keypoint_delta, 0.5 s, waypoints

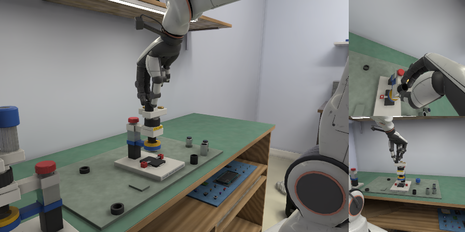R -73 110 753, -3 100 1, -52 -2 85, 19, tips 21 47 176, 33 88 178, 9 86 177, -14 61 79, -31 60 72. Base. Camera 359, 0 21 98, 100 -1 0

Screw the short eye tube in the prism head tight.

R498500498479500510528501492t502508498i499495499m500498499r500500500l501500500 B500500500
